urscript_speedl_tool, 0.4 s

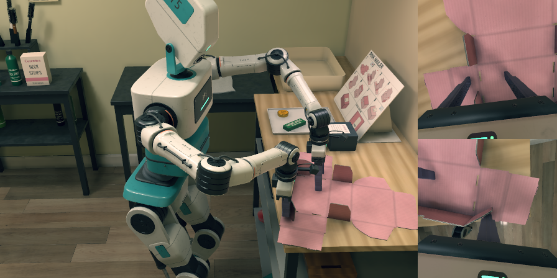R 235 1000 1152, 7 99 9, -27 11 -96, 0. L 393 1016 1357, 10 99 -3, -28 0 -96, 100. Base. Camera 1031, -1 52 85, 100 3 0

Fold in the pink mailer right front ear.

speedl(in_tool([0.065, -0.139, 0.033, -0.01, -0.15, 0.00]), a=5) # right
rq_move(255) # right
speedl(in_tool([0.000, 0.000, 0.000, 0.00, 0.00, 0.00]), a=5) # left
rq_move(56) # left
set_base([0.000, 0.000, 0.000])
